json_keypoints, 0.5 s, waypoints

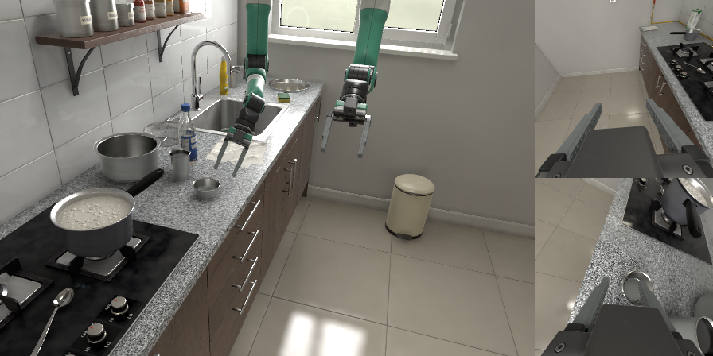R 364 -180 978, 64 -17 -75, 10 -95 30, 53. L 535 200 1190, 84 0 -54, 0 -100 0, 80. Base. Camera 1466 270 1597, -85 -23 -48, -29 96 4
{"right": {"points": [287.7, -159.2, 1068.5, 360.3, -145.4, 967.2, 367.6, -214.4, 989.2]}, "left": {"points": [433.7, 199.6, 1254.4, 534.9, 149.6, 1189.9, 534.9, 249.6, 1189.9]}, "base": [0.0, 0.0, 0.000]}

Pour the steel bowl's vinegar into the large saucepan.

{"right": {"points": [302.2, -179.8, 1012.5, 376.0, -176.7, 914.6, 381.0, -224.3, 929.8]}, "left": {"points": [434.2, 199.5, 1254.6, 535.4, 149.5, 1190.2, 535.4, 249.5, 1190.2]}}
